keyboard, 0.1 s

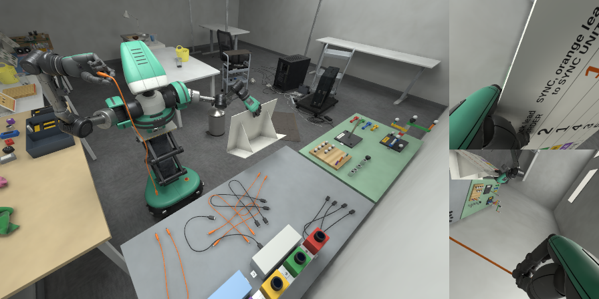R -366 255 592, 81 18 -56, 57 0 82, 0, tips 14 43 123, 24 47 125, 6 50 124, -10 43 56, -22 41 51. L 209 653 1045, 37 86 36, -59 -8 80, 0, tips 6 -36 123, 21 -47 124, 4 -48 123, -13 -48 122, -27 -47 108. Base. Camera 1748, 2 68 74, 100 -2 0

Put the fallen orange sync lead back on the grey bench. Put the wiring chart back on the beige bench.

L> middle 0 -2 0 B 2 0 0.0
